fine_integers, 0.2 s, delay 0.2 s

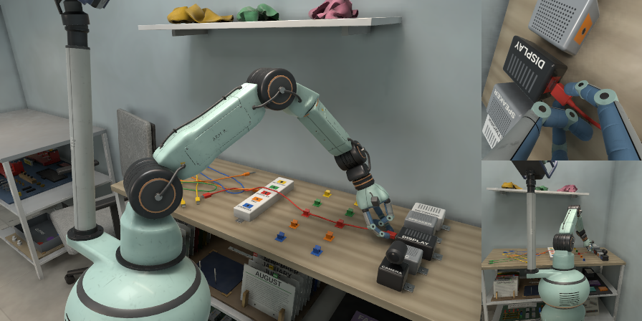R 466 -420 32, -6 -57 -82, 1 82 -57, 24, tips 0 28 102, 16 3 145, -15 3 145. Base. Camera -478 -604 622, 73 57 -37, 60 -80 -3
46631,-41953,3181,-407,-29395,9257,2382,0,2838,10185,1601,328,14523,-1478,263,14491,0,0,0

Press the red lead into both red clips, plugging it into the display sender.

46461,-42640,3199,-135,-29734,9603,895,0,2831,10191,-648,-348,13332,662,-340,13330,-1,-15,-5
